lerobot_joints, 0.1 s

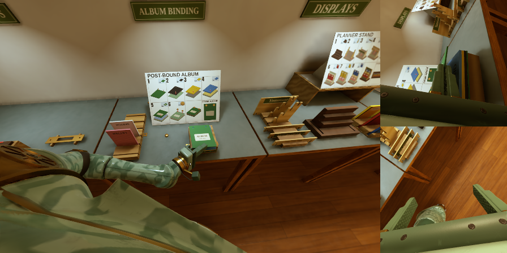R joints 53 120 -22 132 -99 93 11, 305 -433 421, 42 -10 -90, -21 -98 1, 110. L joints 18 45 -71 117 101 55 -1, 415 110 102, 92 -37 -11, -13 -3 -99, 2. Torso joints 416. Base. Head 26 49. Camera 112 34 590, 59 28 -75, 43 -90 0
{"right_j1.pos": 52.6, "right_j2.pos": 119.8, "right_j3.pos": -22.0, "right_j4.pos": 132.1, "right_j5.pos": -99.4, "right_j6.pos": 93.2, "right_j7.pos": 11.1, "right_grip.pos": 100, "left_j1.pos": 18.2, "left_j2.pos": 44.9, "left_j3.pos": -71.2, "left_j4.pos": 117.1, "left_j5.pos": 100.9, "left_j6.pos": 54.9, "left_j7.pos": -0.5, "left_grip.pos": 2, "t1.pos": 415.7, "forward.pos": 0.0, "left.pos": 0.0, "turn_left.pos": 0.0, "pan.pos": 25.5, "tilt.pos": 48.7}

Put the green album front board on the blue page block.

{"right_j1.pos": 52.5, "right_j2.pos": 119.8, "right_j3.pos": -22.0, "right_j4.pos": 132.1, "right_j5.pos": -99.4, "right_j6.pos": 93.2, "right_j7.pos": 11.1, "right_grip.pos": 100, "left_j1.pos": 17.9, "left_j2.pos": 44.5, "left_j3.pos": -71.2, "left_j4.pos": 116.1, "left_j5.pos": 100.0, "left_j6.pos": 54.8, "left_j7.pos": 0.4, "left_grip.pos": 0, "t1.pos": 415.7, "forward.pos": 0.0, "left.pos": -0.1, "turn_left.pos": 0.0, "pan.pos": 25.5, "tilt.pos": 48.7}
